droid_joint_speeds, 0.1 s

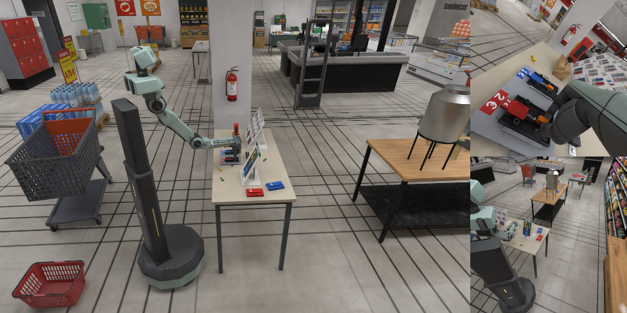R joints 14 30 54 35 -68 -72, 706 -37 906, 2 0 -100, 66 75 1, 0, tips 19 42 148, 22 68 150, 8 54 76, -13 52 68. Torso joints 823. Base. Camera -540 -1603 2133, 53 67 -52, 78 -62 0

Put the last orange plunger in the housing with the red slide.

[0.01, -0.01, -0.01, 0.01, 0.01, -0.03, 1.00, 0.000, 0.000, 0.000, 0.000, 0.000, 0.000, 0.000, 0.000, 0.000, 0.000, 0.000, 0.000, 0.000, 0.000, 0.000, 0.00]
